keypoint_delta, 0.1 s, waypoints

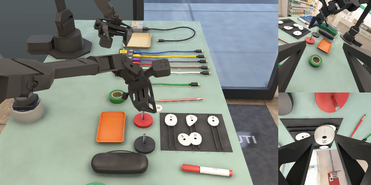R 42 559 660, 50 86 13, -10 -9 99, 34. L -83 471 915, 19 18 -97, -90 -37 -24, 66. Camera 647, 0 61 79, 100 1 0

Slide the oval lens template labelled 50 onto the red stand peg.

R471505518499500509497500499 L500500500
